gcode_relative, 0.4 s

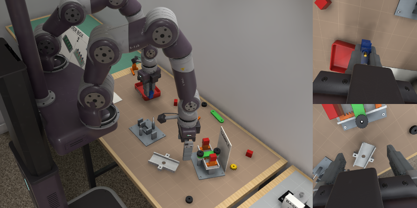R 304 -352 112, -1 0 -100, -52 -85 0, 94. L 414 16 83, 0 1 -100, -100 0 0, 19. Base. Camera -277 -929 1001, 47 60 -65, 80 -60 1

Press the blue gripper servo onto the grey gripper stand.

T1 G91 G1 X-1.4 Y-1.7 Z-0.2 A0.1 B-0.1 C0.0 S94.0
T2 G91 G1 X-1.0 Y-1.4 Z0.7 A0.1 B-0.1 C0.0 S0.0
M100 (base) -38.8 -39.3 -0.2
